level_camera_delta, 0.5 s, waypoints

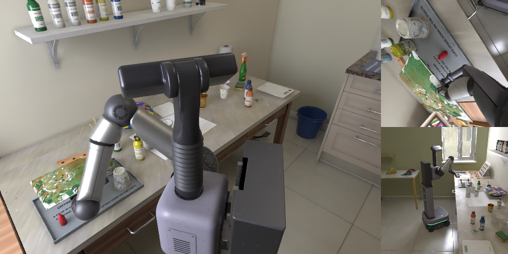R -416 654 590, -69 -3 72, 2 100 7, 0, tips 13 32 104, 18 43 105, 3 43 105, -10 42 102. Base. Camera 784, -1 55 83, 100 2 0

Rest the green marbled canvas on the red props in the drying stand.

R500534494498501498500t504535479i497473482m500495498r500496498 B500500500
